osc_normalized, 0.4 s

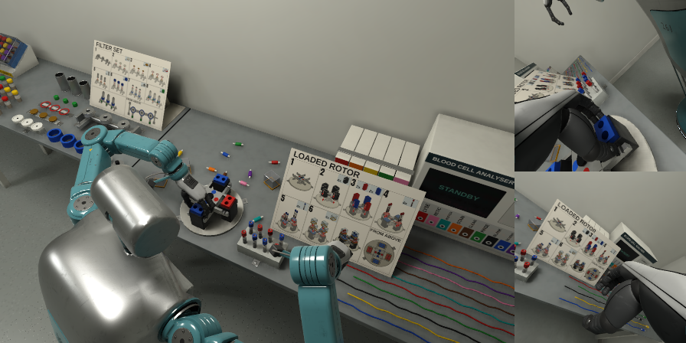R 399 -371 311, 0 0 -100, 100 0 0, 51, tips 15 14 124, 21 79 125, 4 80 125. L 390 125 99, 1 -1 -100, -30 95 -1, 48, tips 15 -15 124, 21 -78 125, 4 -78 125. Base. Camera 2 -539 1092, 48 48 -74, 70 -71 0

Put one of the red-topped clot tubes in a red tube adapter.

[0.000, 0.000, 0.000, 0.000, 0.000, 0.000, -0.05, 0.000, 0.000, 0.000, 0.000, 0.000, 0.000, 0.000, 0.000, 0.000, 0.016, -0.033, 0.155, 0.000, 0.000, 0.035, 0.03, -0.001, -0.030, 0.000, 0.000, 0.019, 0.000, 0.000, 0.021, 0.000, 0.000, 0.000, 0.000]
